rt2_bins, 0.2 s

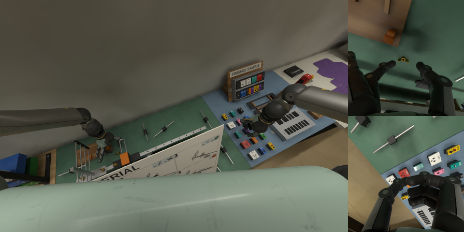R 389 -437 183, 0 1 -100, 100 -7 0, 0, tips 0 0 145, 23 11 108, 0 11 108, -23 11 108. L 396 346 53, -17 -13 -98, 62 -78 0, 45, tips 0 32 145, 23 -102 129, 0 -30 146, -23 -101 131. Base. Camera 123 -5 846, 52 -4 -85, -7 -100 0

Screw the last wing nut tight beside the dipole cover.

0 128 128 128 128 128 128 255 128 128 128 128 128 128 128 128 128 128 128 128 120 128 132 128 129 124 163 128 128 128 128 128 128 128 128 128 128 128 128 128 128 128
